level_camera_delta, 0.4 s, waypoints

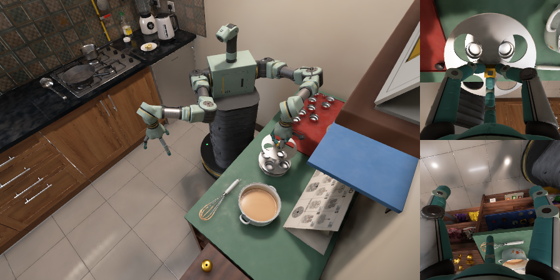R -321 881 708, 0 100 0, 98 0 18, 142, tips 0 -82 147, 71 41 147, -71 41 147. L 300 880 679, 0 100 -1, -20 -1 -98, 19, tips 0 19 145, 16 -9 145, -13 -7 145. Base. Camera 1069, -5 77 63, 100 6 0

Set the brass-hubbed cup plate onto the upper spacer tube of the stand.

R500500500 L500533500500500500485t501486493i484513490m512508493 B500500500
